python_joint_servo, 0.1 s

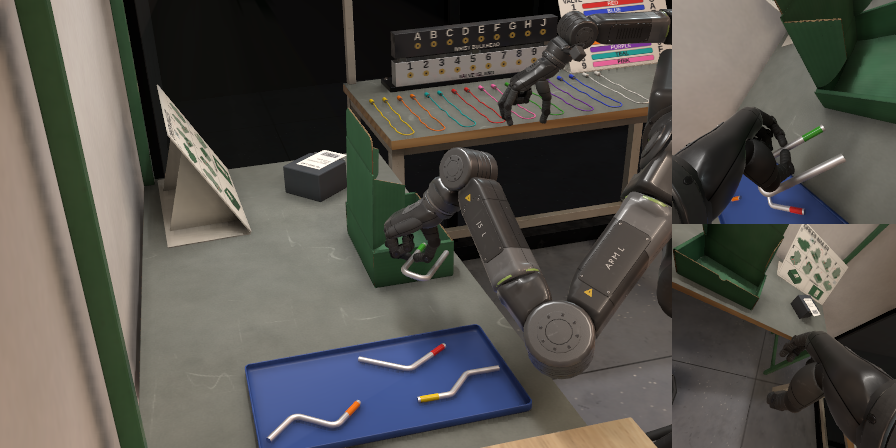R joints 62 98 -53 131 88 -58 17, 350 -346 1050, 0 0 -100, 94 35 0, 60, tips 15 9 124, 23 84 125, 7 84 125, -10 40 66, -21 39 60. L joints 30 45 -19 128 38 -97 39, 432 258 975, 1 0 -100, -100 -1 -1, 0, tips 18 -35 106, 20 -53 108, 6 -45 62, -10 -43 55, -22 -42 51. Torso joints 320. Base. Camera 38 1392 1646, 38 -81 -44, -92 -40 -6
right.servo_j([1.080, 1.708, -0.924, 2.282, 1.535, -1.004, 0.293])
right.gripper.move(0.060)
right.move_thumb(0.015, 0.009, 0.124)
right.move_index(0.023, 0.084, 0.125)
right.move_middle(0.007, 0.084, 0.125)
right.move_ring(-0.010, 0.040, 0.066)
right.move_little(-0.021, 0.039, 0.060)
left.servo_j([0.521, 0.787, -0.332, 2.227, 0.662, -1.700, 0.675])
left.gripper.move(0.000)
left.move_thumb(0.018, -0.035, 0.106)
left.move_index(0.020, -0.053, 0.108)
left.move_middle(0.006, -0.045, 0.062)
left.move_ring(-0.010, -0.043, 0.055)
left.move_little(-0.022, -0.042, 0.051)
torso.move(0.320)
base.move(0.000, 0.000, 0.000)

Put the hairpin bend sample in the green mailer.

right.servo_j([1.079, 1.709, -0.925, 2.282, 1.536, -1.003, 0.293])
right.move_thumb(0.015, 0.008, 0.124)
right.move_index(0.024, 0.085, 0.125)
right.move_little(-0.021, 0.040, 0.059)
left.servo_j([0.594, 0.659, -0.468, 2.297, 0.482, -1.921, 0.897])
left.move_thumb(0.019, -0.044, 0.100)
left.move_index(0.021, -0.040, 0.100)
left.move_middle(0.006, -0.044, 0.063)
left.move_ring(-0.010, -0.044, 0.055)
